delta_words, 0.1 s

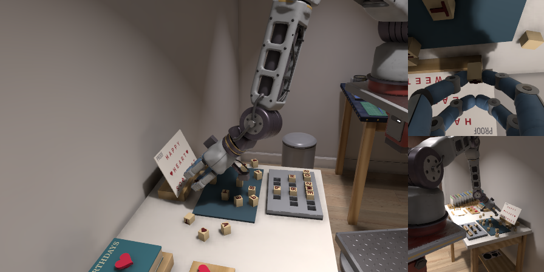R -53 413 669, -67 69 26, -36 0 -93, 13, tips 19 -15 146, 18 14 146, -18 5 143, -18 -8 143. Base. Camera 491, -2 40 92, 100 6 0

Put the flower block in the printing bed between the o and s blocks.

R right 48 up 7 away 8 cw 15 close 13t500508497i500487495m500496498r500505498 B500500500
